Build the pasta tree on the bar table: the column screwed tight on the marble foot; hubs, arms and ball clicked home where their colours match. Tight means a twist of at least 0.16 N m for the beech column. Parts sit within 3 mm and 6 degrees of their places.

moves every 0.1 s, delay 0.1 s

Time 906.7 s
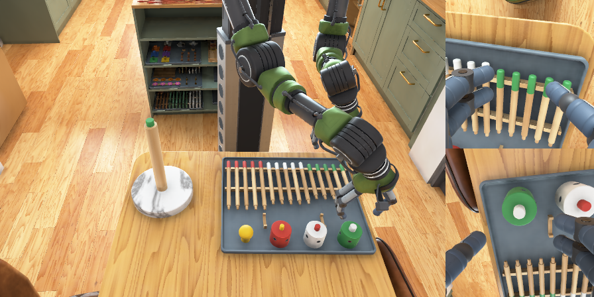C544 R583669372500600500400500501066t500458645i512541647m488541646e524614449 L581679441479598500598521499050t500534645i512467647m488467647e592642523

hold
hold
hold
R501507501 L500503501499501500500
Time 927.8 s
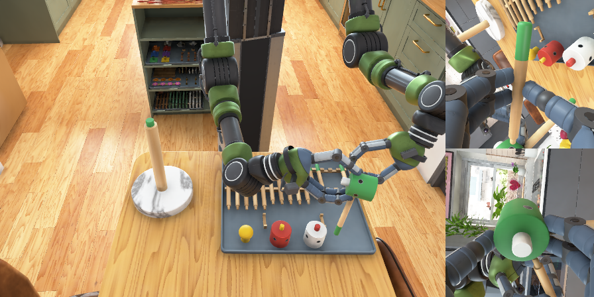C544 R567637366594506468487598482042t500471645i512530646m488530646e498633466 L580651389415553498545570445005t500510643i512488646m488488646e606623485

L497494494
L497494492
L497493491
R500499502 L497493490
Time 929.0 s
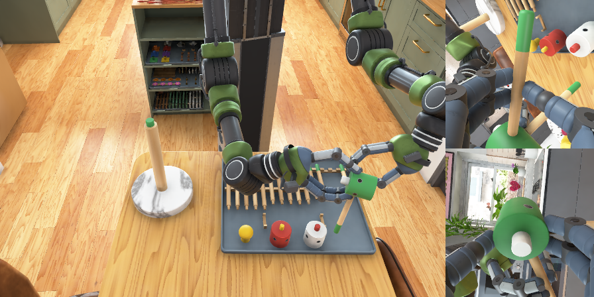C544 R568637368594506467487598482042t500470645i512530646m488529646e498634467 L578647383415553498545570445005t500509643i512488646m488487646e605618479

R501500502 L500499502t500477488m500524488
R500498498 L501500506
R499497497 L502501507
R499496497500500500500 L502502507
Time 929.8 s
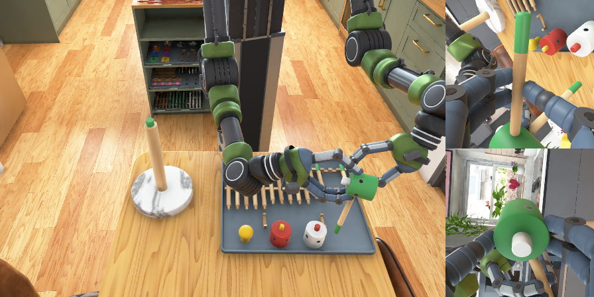C544 R568637367595507468487598482042t500471645i512530646m488529646e498634466 L578647383415552496545570445005t500510643i512488646m488488646e605619480

L501500501t500482491i500519491m500518491
R498496498 L500498498t500494498i500507498m500506498
R498497499 L500498498t500501500i500499500m500499500
L501498500t500502500i500498500m500498500
R499498501 L505496502t500502500i500498500m500498500
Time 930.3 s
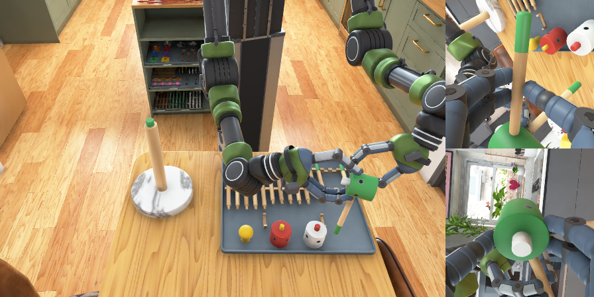C544 R568637367594507468487598482042t500471645i512530646m488529646e498633466 L578647383415552497545570445008t500511644i512486647m488486647e605618479

L509493502i500499499m500499499
L513492503
L516492506501500499500t500504502i500501500m500501500
L521495516504500497500t500500501i500504500m500503500
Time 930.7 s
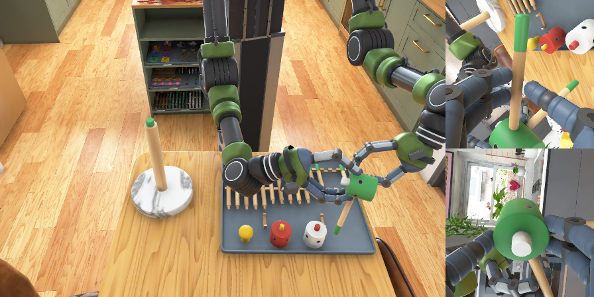C544 R567637366594506467487598482042t500471645i512530646m488529646e498634466 L581646383415552497545570445011t500513644i512485646m488485646e607618479

R500499502499500500500 L526500529508499493500t500502501i500501500m500501500
R500499502495500502500 L527511546515497489500t500497499i500503499m500502499
R500499502489499504500 L522523558520494485500t500501500i500499500m500499500
R500498501478499508500 L508537562523489480500t500501501
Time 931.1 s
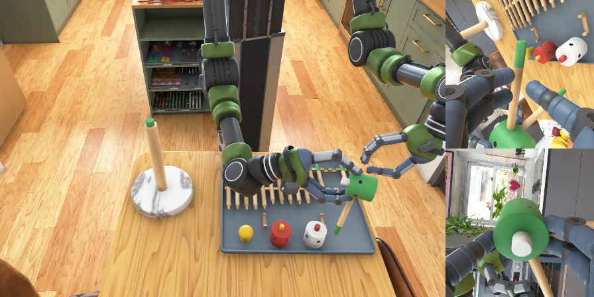C544 R567637366594506467487597481042t500471645i512530646m488529646e498633466 L588646390418558500550571451011t500514645i512487646m488487646e608620482

R500499501469498511500 L494549558524485476500m500499501
R500499501461497513500 L479559550521482472500
R500499501458497515500 L470565542517481468500
R499499501456496515500 L464567537510483465500
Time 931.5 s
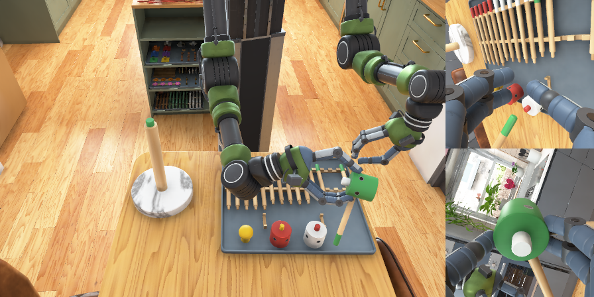C544 R568637366594507467477585452042t500471645i512530646m488529646e498631461 L589661409434575505573565478013t500515646i512486646m488486647e603629493

R499498501456496515500 L464563533504486465500
R500498502457496515500 L471550527499490470500
R500498502459497514500 L479536520497494477500
R501498502467497512500 L489520512
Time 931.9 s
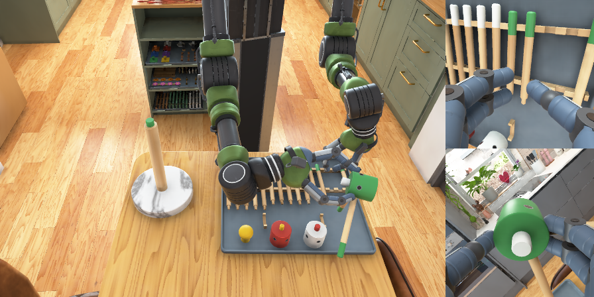C544 R567637366594506467468547418042t500471645i512530646m488529646e498627455 L579682420466594503594534498012t500515646i512486646m488486647e591636504

R501498502476498509500 L495509506498499494500
R501499502486498505500
hold
hold
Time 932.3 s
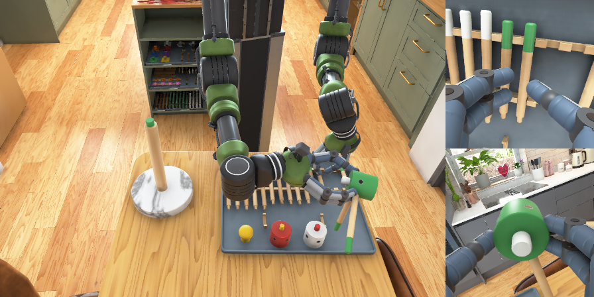C544 R567637366594506467467515407042t500471645i512530646m488529646e498626454 L576687422477597500597523499012t500515646i512486646m488486647e589637507

hold
hold
hold
L500507501501500500500
L500515501
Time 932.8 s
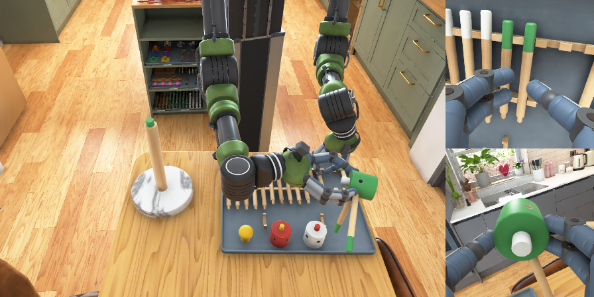C544 R567637366594506468467512406042t500471645i512530646m488529646e498626454 L576687422477597500597523499012t500515646i512486646m488486647e589637507

L500522501
L500523501
L500520501
L500516501t500495500i500504500m500504500
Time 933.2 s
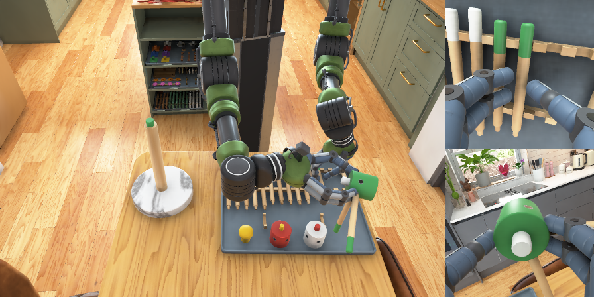C544 R567637366594506468467513406042t500471645i512530646m488529646e498626454 L576694422477597501597523499012t500515646i512486646m488486647e589637507

L501511501m500505500
L500509502t500499500i500499500m500499500
Lt500491495i500509496m500509496
L499507502t500481489i500518491m500519491
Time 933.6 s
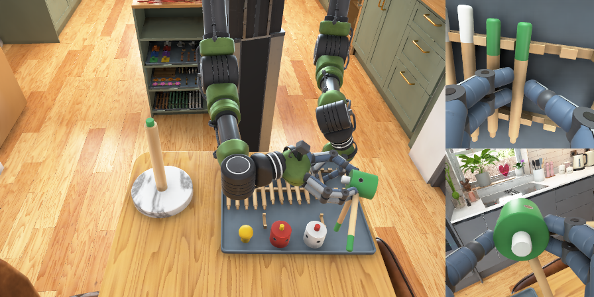C544 R567636367594506468467512406042t500471645i512530646m488529646e498626454 L576696422478597500597522499008t500512645i512486646m488487647e589637507

L499504502t500474484i500524488m500525488
L500498502i500523489
L500487501t500475486
L500474499500501502500
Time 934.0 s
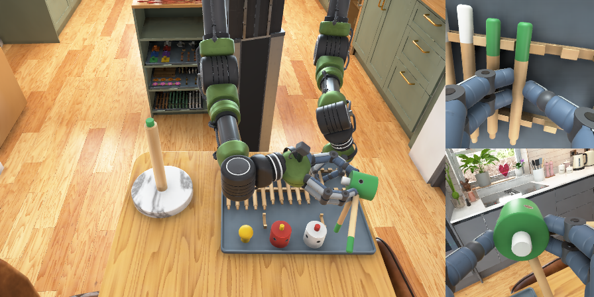C544 R567637366594506468467513406042t500471645i512530646m488529646e498626453 L576697422477597501597523499005t500510643i512488645m488488646e589637507

L501458490500504509500
L503449480499507518500
L507442466496513529500
L510439456491518537500
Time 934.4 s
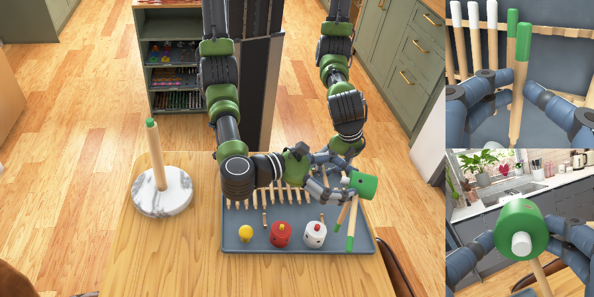C544 R567637367594506468467513406042t500471645i512530646m488529646e498626454 L576684418466594502594534495005t500510643i512488645m488488646e590636504

L513435450485521540500
L514435449480521540500
L512438453478518535500
L509446459479514529500
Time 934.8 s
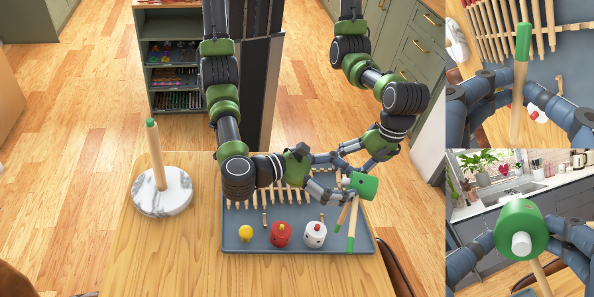C544 R567637366594506468467513406042t500471645i512530646m488529646e498626454 L579663401429571501566567468005t500510643i512488645m488488646e599630493

L505460469484508519500
L502475479490504511500
L499488489
L499495496
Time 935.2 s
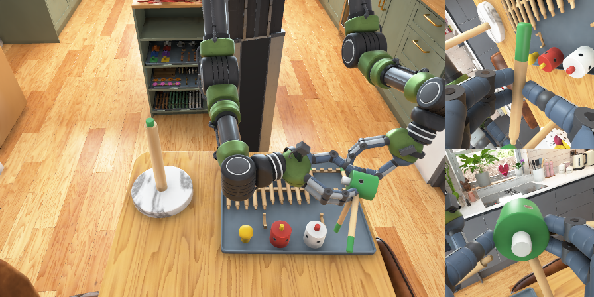C544 R567637366594506468467513406042t500471645i512530646m488529646e498626454 L580650391416554499547573450005t500510643i512488645m488488646e605623485

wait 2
Lt500476487i500523489m500524488
hold
L500498501
L499496499
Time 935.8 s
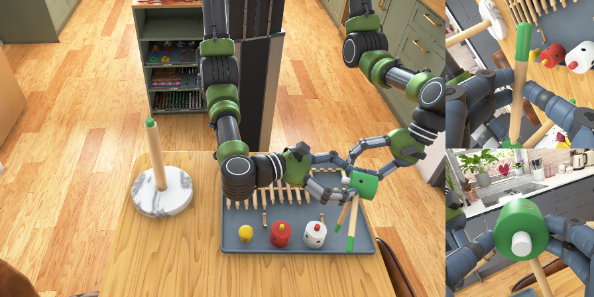C544 R567637366594506468467513406042t500471645i512530646m488529646e498626454 L580649390415553498546573449005t500511644i512488645m488488646e605623484

L498495496
L498494493
L497494491
L497493490
